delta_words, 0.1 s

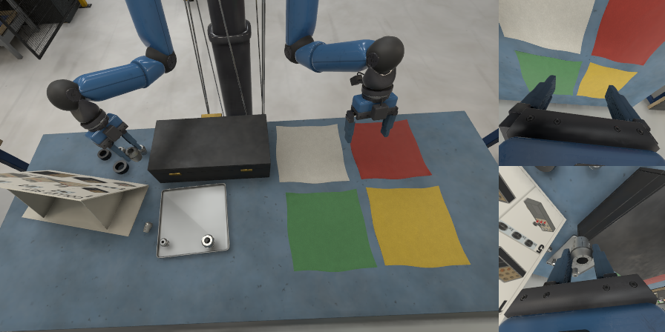R -405 611 375, 30 94 -18, 52 0 85, 40. L 323 560 388, 14 94 -31, 99 -11 10, 94. Base. Camera 788, -3 89 46, 100 4 0

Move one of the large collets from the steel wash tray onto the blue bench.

R left 32 down 21 away 28 ccw 1 tipleft 1 close 10 L right 0 B500500500
